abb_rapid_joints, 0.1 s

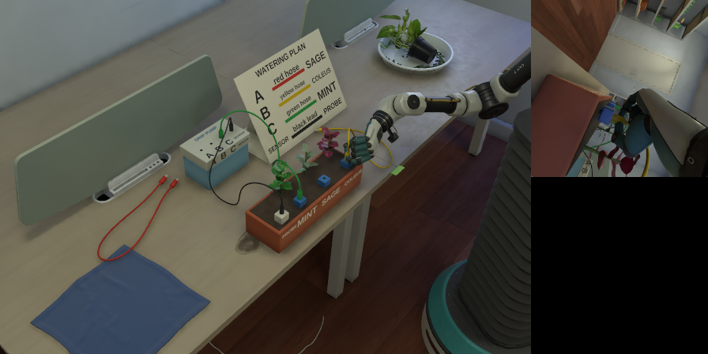R joints 9 24 99 68 -41 -121, 589 -269 130, 94 -11 -33, 12 99 0, 1, tips 18 36 105, 18 58 108, 7 45 62, -10 43 56, -22 42 51. Torso joints 353. Base. Camera 1204 969 1296, -21 -71 -68, -96 29 0
MoveAbsJ [8.8,23.6,99.3,67.6,-41.2,-121.4], vmax, fine, tool0;
g_MoveTo 1.0;
Set_thumb [17.6,35.7,105.0];
Set_index [18.5,58.5,108.4];
Set_middle [6.6,45.0,62.3];
Set_ring [-10.3,43.4,56.0];
Set_little [-21.7,41.9,50.9];
Set_torso [352.7];
Set_base [0.0,0.0,0.0];

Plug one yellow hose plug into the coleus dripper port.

MoveAbsJ [8.9,23.7,99.8,66.9,-41.5,-121.0], vmax, fine, tool0;
g_MoveTo 0.0;
Set_thumb [19.6,49.8,97.0];
Set_index [22.2,40.6,97.2];
Set_middle [6.6,45.0,62.2];
Set_ring [-10.6,42.7,55.5];
Set_little [-21.3,41.2,51.7];
Set_base [0.0,-0.1,0.0];
